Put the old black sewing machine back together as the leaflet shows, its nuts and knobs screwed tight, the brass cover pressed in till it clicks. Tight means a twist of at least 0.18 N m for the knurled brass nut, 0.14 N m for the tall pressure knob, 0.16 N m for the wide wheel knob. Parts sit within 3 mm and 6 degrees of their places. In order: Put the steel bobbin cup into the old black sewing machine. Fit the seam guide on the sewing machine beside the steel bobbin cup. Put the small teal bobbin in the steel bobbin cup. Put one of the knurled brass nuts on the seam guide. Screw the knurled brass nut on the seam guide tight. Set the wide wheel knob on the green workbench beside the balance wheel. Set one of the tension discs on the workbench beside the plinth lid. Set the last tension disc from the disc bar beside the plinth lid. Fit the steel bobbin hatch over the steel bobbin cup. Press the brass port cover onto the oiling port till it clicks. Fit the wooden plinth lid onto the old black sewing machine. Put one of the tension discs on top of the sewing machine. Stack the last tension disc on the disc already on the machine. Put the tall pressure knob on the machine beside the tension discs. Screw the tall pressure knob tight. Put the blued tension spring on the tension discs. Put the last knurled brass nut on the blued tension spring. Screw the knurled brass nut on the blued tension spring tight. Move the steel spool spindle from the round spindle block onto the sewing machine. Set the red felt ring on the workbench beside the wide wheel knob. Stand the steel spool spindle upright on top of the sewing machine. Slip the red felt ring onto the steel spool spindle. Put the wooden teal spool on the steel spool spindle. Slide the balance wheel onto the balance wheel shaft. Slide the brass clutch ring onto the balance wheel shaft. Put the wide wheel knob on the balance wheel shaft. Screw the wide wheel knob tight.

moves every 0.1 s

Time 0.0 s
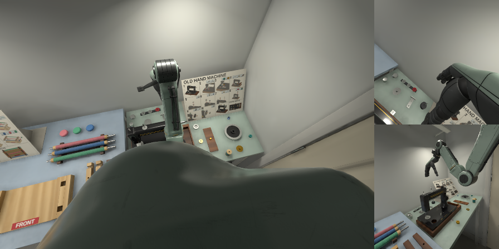C563 R470642371500600500463500593115t519487648i527625649m505626650r484626645e493650290

hold
R500502496500498500500
R500506490500495499500
R500512481499491498500
R499519472498486497500
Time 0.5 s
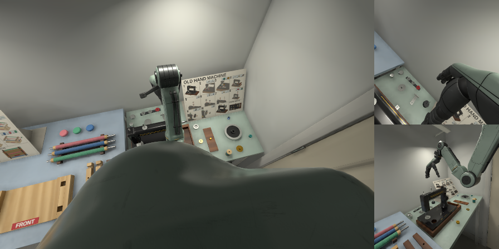C563 R470646365502600499453502588115t519487648i527625649m505626650r484626645e494652286

R499523466498483497500
R499525462498481497500
R499523466498483498500
R499517475498488499500
R499511484498492499500
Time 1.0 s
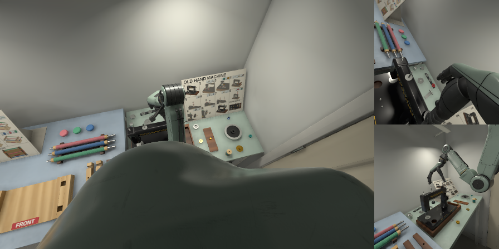C563 R470657348507600498430506571115t519487648i527625649m505626650r484626645e497658270

R499507491498495499500
R499503496499498500500
R500501499
hold
hold
hold
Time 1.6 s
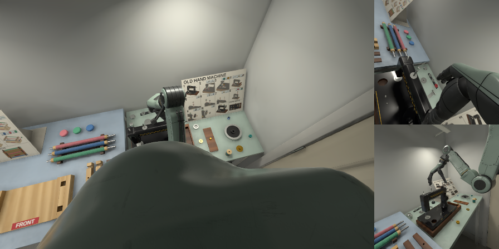C563 R470658346507600497428507569115t519487648i527625649m505626650r484626645e497658268

R500497500
R500490500e500491501
R500482500e500482501
R500477500e500478501
R500478500e500479501
